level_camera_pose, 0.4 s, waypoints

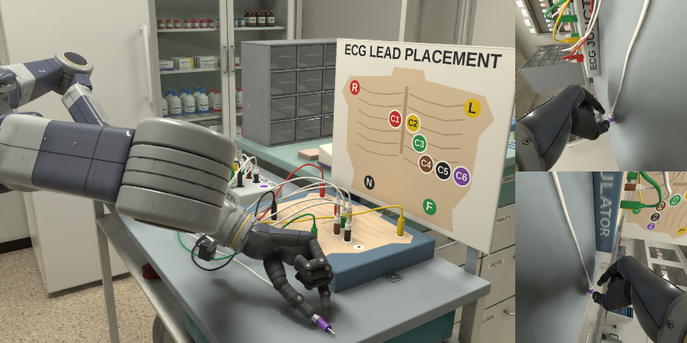R 80 394 588, 42 57 -70, 87 -5 49, 5, tips 15 33 124, 15 61 126, 6 44 74, -10 40 66, -21 40 60. L -268 395 1161, -32 57 75, -91 5 -42, 5, tips 15 -32 124, 16 -61 125, 7 -43 74, -9 -40 66, -21 -39 60. Base. Camera 422, 0 31 95, 100 1 0
R520599397542557430587495549005t500500500i500500500m500500500r500500500l500500500 L433599540468557575409505458005t500500500i500500500m500500500r500500500l500500500 B500500500

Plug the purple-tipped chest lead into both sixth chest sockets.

R520603397542558430587495549005m500499500 L433603540470557576408505460005
